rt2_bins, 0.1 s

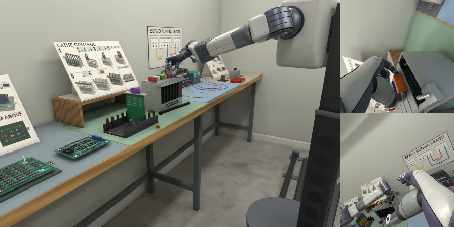R 469 -204 1233, 2 97 -23, 95 5 32, 96, tips 15 -12 123, 21 106 124, 4 106 125, -13 107 122, -28 104 102. L 718 260 1005, -23 62 -75, -94 -34 1, 27, tips 16 -18 124, 18 -75 126, 7 -45 62, -10 -43 56, -22 -42 51. Base. Camera -468 1159 1216, 76 -58 -29, -61 -79 -1

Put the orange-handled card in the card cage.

0 128 128 128 128 128 128 0 128 128 128 128 128 128 128 128 128 128 128 128 128 128 128 128 128 128 128 128 128 182 128 130 128 127 125 128 128 128 128 128 128 128 128 128 128 128 128 128
